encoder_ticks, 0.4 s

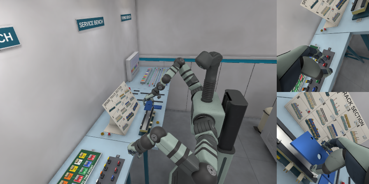R joints 143 34 56 127 61 3 -4, 463 -146 136, 0 -1 -100, 100 3 0, 53, tips 13 7 105, 20 72 105, 5 72 105, -9 35 47. L joints 146 84 63 112 78 -14 -83, 428 375 151, 0 0 -100, -90 43 0, 24, tips 13 -21 104, 19 -57 105, 5 -57 105, -8 -34 55. Torso joints 671. Base. Camera 234 893 842, 26 -84 -48, -96 -26 -6
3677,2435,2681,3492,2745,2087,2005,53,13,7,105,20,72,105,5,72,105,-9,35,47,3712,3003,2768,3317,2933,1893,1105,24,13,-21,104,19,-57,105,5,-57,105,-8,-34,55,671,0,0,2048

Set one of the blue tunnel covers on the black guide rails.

3628,2415,2657,3510,2725,2159,2045,38,14,30,101,19,62,104,5,61,103,-9,35,48,3713,3005,2768,3317,2934,1893,1104,24,13,-21,104,19,-57,105,5,-57,104,-8,-34,55,671,0,0,2048
